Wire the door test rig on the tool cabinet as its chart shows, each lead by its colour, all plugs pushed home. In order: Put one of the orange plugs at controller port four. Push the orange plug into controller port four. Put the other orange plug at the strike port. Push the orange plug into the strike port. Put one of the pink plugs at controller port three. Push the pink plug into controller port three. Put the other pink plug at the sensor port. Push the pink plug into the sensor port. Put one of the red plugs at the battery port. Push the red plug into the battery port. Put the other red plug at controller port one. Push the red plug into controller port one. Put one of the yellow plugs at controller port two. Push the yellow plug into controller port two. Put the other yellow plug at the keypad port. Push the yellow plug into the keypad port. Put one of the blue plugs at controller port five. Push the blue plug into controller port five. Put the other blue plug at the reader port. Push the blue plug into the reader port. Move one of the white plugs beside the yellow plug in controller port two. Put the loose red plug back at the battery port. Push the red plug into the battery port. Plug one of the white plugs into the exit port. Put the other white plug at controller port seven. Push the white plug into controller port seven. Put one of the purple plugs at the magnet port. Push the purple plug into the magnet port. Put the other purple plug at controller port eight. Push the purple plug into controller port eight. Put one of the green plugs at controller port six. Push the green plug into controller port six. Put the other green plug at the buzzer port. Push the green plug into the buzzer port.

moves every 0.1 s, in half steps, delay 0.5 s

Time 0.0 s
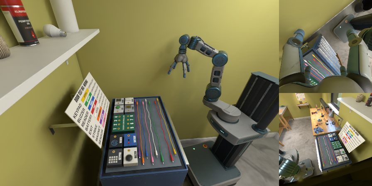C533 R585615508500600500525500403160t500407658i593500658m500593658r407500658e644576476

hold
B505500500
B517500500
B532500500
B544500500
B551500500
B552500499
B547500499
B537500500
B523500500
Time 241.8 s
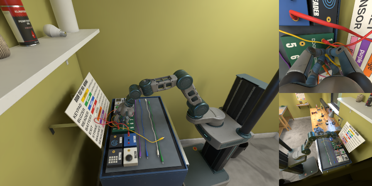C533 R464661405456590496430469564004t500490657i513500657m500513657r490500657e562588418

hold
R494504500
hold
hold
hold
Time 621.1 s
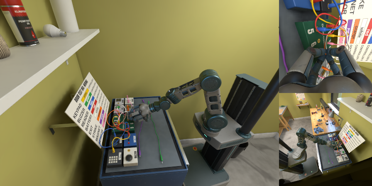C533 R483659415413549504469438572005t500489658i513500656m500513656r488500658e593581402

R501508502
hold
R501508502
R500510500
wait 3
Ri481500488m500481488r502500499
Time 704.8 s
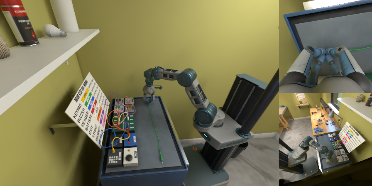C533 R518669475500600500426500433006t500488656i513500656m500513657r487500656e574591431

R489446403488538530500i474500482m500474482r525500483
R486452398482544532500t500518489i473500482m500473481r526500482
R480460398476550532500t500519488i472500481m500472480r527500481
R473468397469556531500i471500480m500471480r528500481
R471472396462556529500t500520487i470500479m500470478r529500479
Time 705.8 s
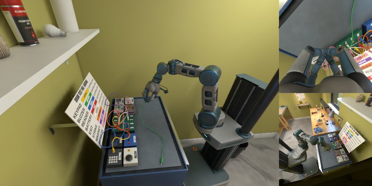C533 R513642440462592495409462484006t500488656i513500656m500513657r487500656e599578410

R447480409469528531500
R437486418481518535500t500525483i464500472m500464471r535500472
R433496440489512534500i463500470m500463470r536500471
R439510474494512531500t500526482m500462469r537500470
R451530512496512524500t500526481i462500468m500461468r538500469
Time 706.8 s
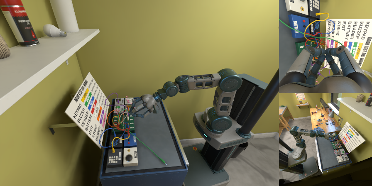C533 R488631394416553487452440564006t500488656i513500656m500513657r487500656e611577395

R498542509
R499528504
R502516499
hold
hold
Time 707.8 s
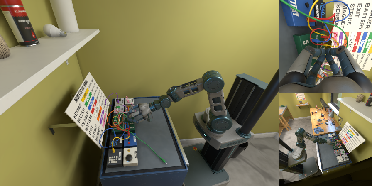C533 R482652406411545492461437567006t500488656i513500656m500513657r487500656e597582401

R482518501
R482522501
R487520499
R494514500
R500510500
R502508501
R504508501
R506508500
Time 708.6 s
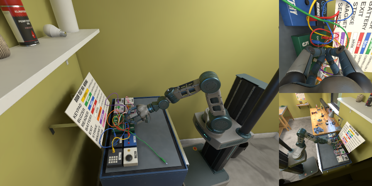C533 R479656406411546492461437567006t500488656i513500656m500513657r487500656e593583402

R506510500
R504508501
hold
hold
hold
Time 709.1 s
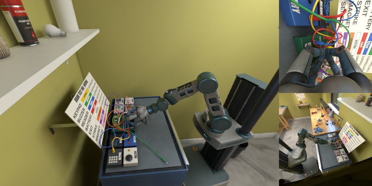C533 R478659406411545492461437567006t500488656i513500656m500513657r487500656e591584402

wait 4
Rt500494500i473500482m500473482r501500497
Rt500489500i475500483m500474483r493500500
Rt500488499
R502502499t500491501i474500483r491500501
Rt500502501r498500501
R500502500t500506501r501500500
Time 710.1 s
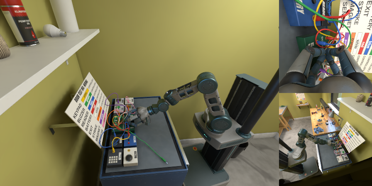C533 R479660406411545492462437567006t500488656i513500656m500513657r487500656e591585402

hold
hold
hold
hold
hold
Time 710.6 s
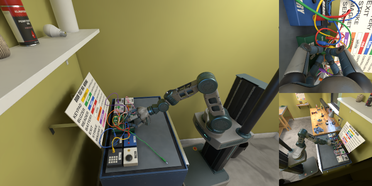C533 R479660406411545492462437567015t500478656i513500656m500513657r480500656e591585402

hold
hold
R502498499499500498500
R506496500501500498500
R511494501501500496500
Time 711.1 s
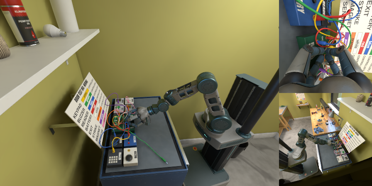C533 R479660406411545492462437567011t500483656i513500656m500513657r481500656e591585402

R513492501
R513494503501500496500
R513496503501500496500
R513498501
R510498499499500496500
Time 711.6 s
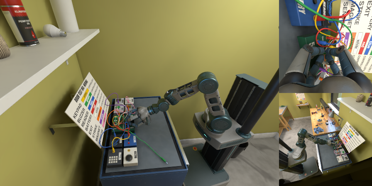C533 R480660406412547492461437567011t500483656i513500656m500513657r481500656e591584402

hold
hold
R500500500
hold
hold
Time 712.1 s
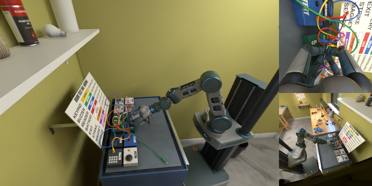C533 R484659407414550492459438567011t500483656i513500656m500512657r481500656e595583401

hold
Rt500508501r507500500
Rm500477486
Rr507500500
Ri478500486r507500500
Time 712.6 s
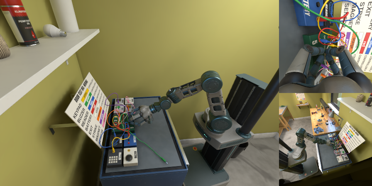C533 R484659406414551492458439567011t500483656i513500656m500513657r481500656e595582401

Rr504500500
Rr503500501
hold
hold
hold
hold
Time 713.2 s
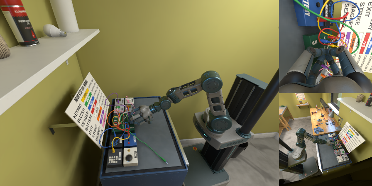C533 R484659406414551492458439567005t500489658i512500656m500513657r488500657e595582401

R501502502
hold
R501504502
R500504500
R500504500
R500504500
R500506500
hold
R500506500
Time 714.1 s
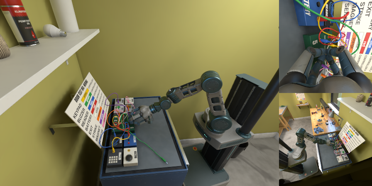C533 R484659407414550492458439567005t500489658i512500656m500513657r488500658e595582401

R500508500
hold
R500508500
hold
R500500500500500500500
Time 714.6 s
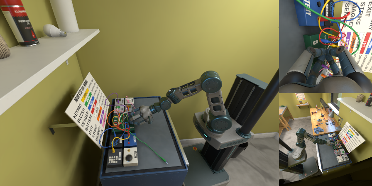C533 R484660407414550492458439567005t500489658i512500656m500513657r488500658e595582401

R498496501
hold
hold
hold
hold
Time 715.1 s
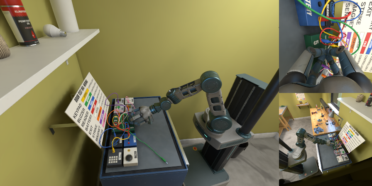C533 R484661407414550492458439567005t500489658i512500656m500513657r488500658e595583402

Ri480500488m500479487r502500499
Rt500501500i491500495m500490495r501500500
Rt500499500i501500500m500501500r499500500
Rt500497500i503500500m500503500r497500500
Rt500495500i505500500m500505500r495500500
Rt500487499i514500500m500513500r487500499
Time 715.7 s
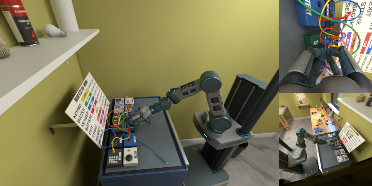C533 R484660407414550492458439567005t500489658i512500656m500513657r488500658e595583402

Rt500489499i510500501m500509500r489500499
hold
Rt500498500
Rm500501500r499500500
hold
hold
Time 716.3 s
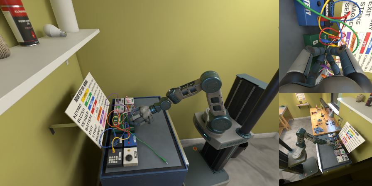C533 R484660407414550492458439567017t500482658i518500656m500518657r483500659e595583402

hold
R502496501
R502492501
R500490500502500493500
R496490499501500483500
R491492498502500470500
R487492499503502460500
R483494499505502451500
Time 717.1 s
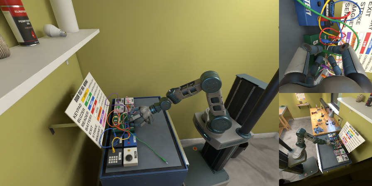C533 R484660407414550492458439567030t500475658i524500657m500524657r475500658e595582402

R479498500503500445500
R479502500502500449500
R482506501503500460500
R489506497503500474500
Rm500501501
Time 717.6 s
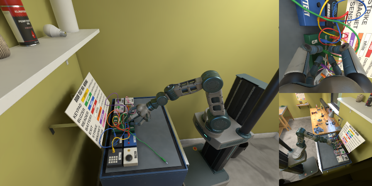C533 R483658406425566493447447566030t500475658i524500657m500525657r475500658e594581400

hold
hold
hold
hold
R498502501
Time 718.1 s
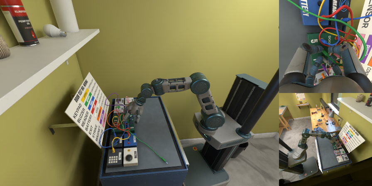C533 R480659406455589497431468565030t500475658i524500657m500524657r475500658e579586403

R498504501
hold
hold
hold
Rt500506500i496500501m500495500r505500500
hold
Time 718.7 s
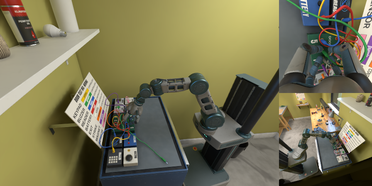C533 R479659406456590497431468565030t500475658i524500657m500525658r475500658e578586403

Rt500506500i495500500m500494500r506500500
Rt500506500i494500500m500494500r506500500
Rt500506500i494500500m500494500r506500500
Rt500506500i495500500m500494500r506500500
Rt500506500i494500500m500494500r506500500
Rt500501499i494500499m500499499r506500499
Ri494500500r501500499
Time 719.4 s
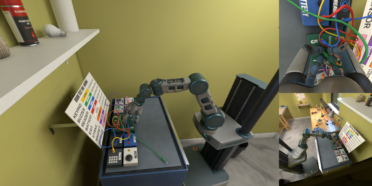C533 R479659406456590497431468565020t500481658i521500658m500520658r480500658e578586403

Rt500511494i487500493m500484492r514500492
Rt500522488i472500480m500468480r530500480
Rt500530480i460500465m500457466r542500466
Rt500530479i460500465m500457465r542500465
hold
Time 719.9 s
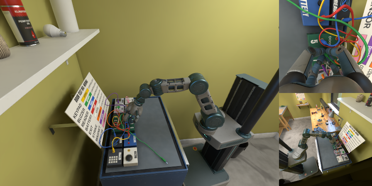C533 R479659406456590497431468565010t500487659i514500658m500515659r486500659e578586403

hold
hold
hold
hold
hold
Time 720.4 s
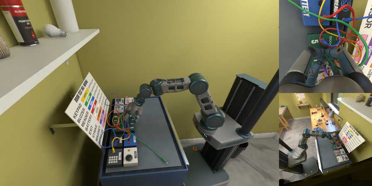C533 R480660406457590497430469565004t500490657i511500657m500513657r488500657e578586403

R496500501
R496504501
R496506501
R496510499
R496512499
R496514501
R496520501
R496524499
R494526500499500498500
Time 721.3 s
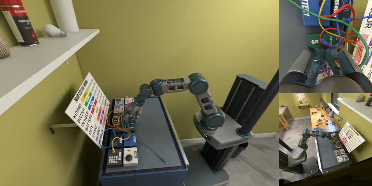C533 R480660406457590497430469565004t500490657i511500657m500513657r488500657e578586403

R494530500
R494534500
R496498501500500500500
hold
hold
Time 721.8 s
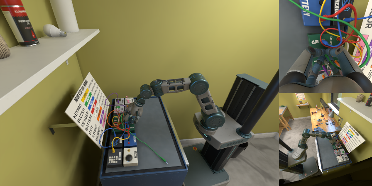C533 R480661406456590497431468565004t500490656i511500657m500513657r488500657e578586403

hold
hold
hold
R500500500500500500500
hold
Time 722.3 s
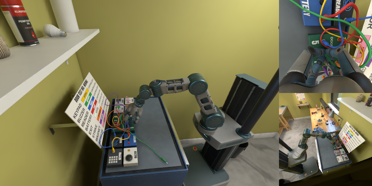C533 R480662406457590497430469564004t500490656i511500657m500513657r488500657e578586403

hold
hold
Rt500527481i462500468m500459467r540500468
Rt500516489i475500481m500472480r527500481
Rt500498498i498500495m500496495r503500495
Rt500487501i512500500m500510500r489500500
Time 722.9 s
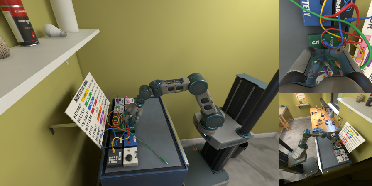C533 R480662406457590497430469564004t500490656i511500657m500513657r488500657e578586403

Rt500486502i513500501m500512501r487500501
Rt500487502i513500502m500513501r487500502
Rt500496500i510500501m500510501r494500501
Rt500499500i507500501m500507500r499500500
hold
Rt500503499i494500498m500494498r506500498
Rt500506497i488500496m500488496r511500495
Rt500507497i487500495m500486495r512500495
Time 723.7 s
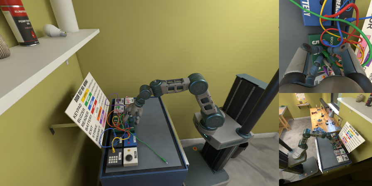C533 R480662406457590497430469564029t500476657i523500657m500523657r476500657e578586403

Rt500507497i488500495m500488495r510500495
Rt500495503i507500504m500507504r492500504
Ri511500505m500510505r489500505
R501496502i512500505m500511505r488500505
R501486502t500498501i508500503m500509503r495500502
R507476502m500506502
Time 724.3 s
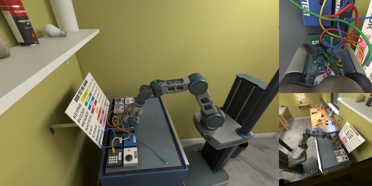C533 R480662406457590497430469564018t500481655i517500654m500517654r484500654e578586403

R515468502i499500500
R521462502r501500500
R529456500i497500499m500499500
R542450501498500501500m500497499
R557448496498502499500m500496499
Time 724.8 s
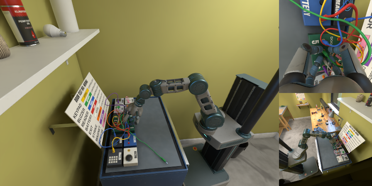C533 R480661406457590497430469564030t500476658i525500658m500525658r476500657e578586403

R576454483492508494500m500497499
R589466461487516489500m500498499
R590480437483524484500
R585492418482530480500
R572508401483536476500
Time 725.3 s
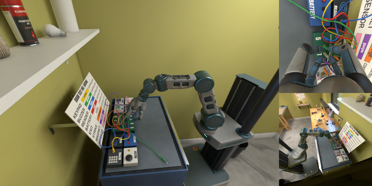C533 R487650407456590496430469565032t500476658i525500658m500527659r476500658e586582402

R562518389485542475500
R557522384489544474500
R559524386492542473500
R558528390494542473500
R559536398499544473500
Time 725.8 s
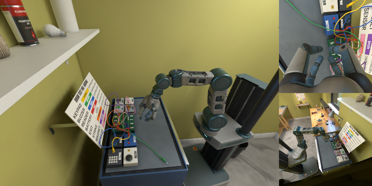C533 R509642395464593492440483578029t500476658i524500658m500524658r476500658e604577397

R554546412503540474500
R547550431506532478500e480520458
R528542461504520484500e486516471
R512526484
R502512499499502498500
